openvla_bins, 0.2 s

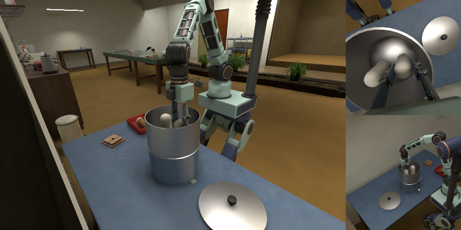R 30 46 698, 4 90 44, 59 33 -74, 49. Base. Camera 593, -4 -90 -43

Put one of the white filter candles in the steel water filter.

128 127 127 132 208 166 72 128 128 128
